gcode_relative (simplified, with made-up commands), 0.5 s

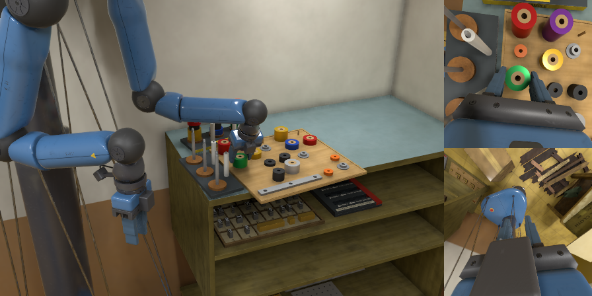R 240 -239 124, 0 0 -100, -15 -99 0, 30. L 383 310 49, -26 40 -88, 84 54 0, 49. Base. Camera 623 -1094 808, -19 87 -46, 98 20 -1

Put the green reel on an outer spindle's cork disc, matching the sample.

T2 G91 G1 X-50.8 Y1.8 Z92.6 A0.4 B-0.2 C-17.0 S41.4
